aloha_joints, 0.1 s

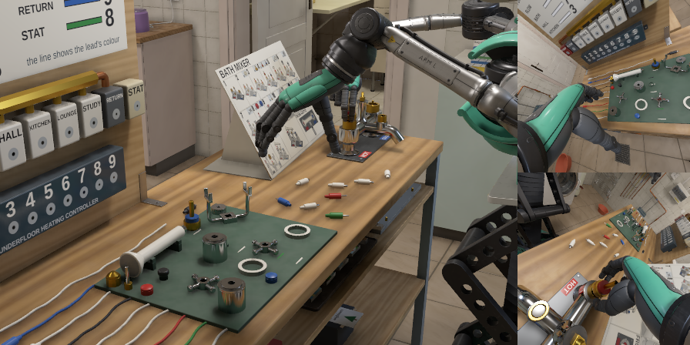R joints 103 52 -104 80 133 -75 -84, 507 -216 117, 0 -1 -100, -22 97 -1, 42, tips 15 18 125, 24 75 125, 7 75 126, -10 40 66, -21 39 60. L joints 100 122 -68 130 83 -81 36, 312 493 273, 1 0 -100, -88 -47 -1, 96, tips 15 12 123, 21 -106 124, 4 -106 125, -13 -107 122, -28 -104 102. Torso joints 269. Base. Camera -158 1464 648, 46 -81 -36, -87 -49 0
[1.749, 2.121, -1.179, 2.261, 1.449, -1.420, 0.634, 1.00, 0.015, 0.012, 0.123, 0.021, -0.106, 0.124, 0.004, -0.106, 0.125, -0.013, -0.107, 0.122, -0.028, -0.104, 0.102, 1.791, 0.906, -1.823, 1.392, 2.313, -1.311, -1.460, 0.43, 0.015, 0.018, 0.125, 0.024, 0.075, 0.125, 0.007, 0.075, 0.126, -0.010, 0.040, 0.066, -0.021, 0.039, 0.060, 0.269, 0.000, 0.000, 0.000]

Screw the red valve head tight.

[1.749, 2.122, -1.180, 2.261, 1.449, -1.419, 0.633, 1.00, 0.015, 0.012, 0.123, 0.021, -0.106, 0.124, 0.004, -0.106, 0.125, -0.013, -0.107, 0.122, -0.028, -0.104, 0.102, 1.747, 0.715, -1.789, 1.157, 2.303, -1.639, -1.870, 0.43, 0.015, 0.019, 0.125, 0.024, 0.075, 0.125, 0.007, 0.075, 0.126, -0.010, 0.040, 0.065, -0.021, 0.039, 0.060, 0.269, 0.000, 0.000, 0.000]
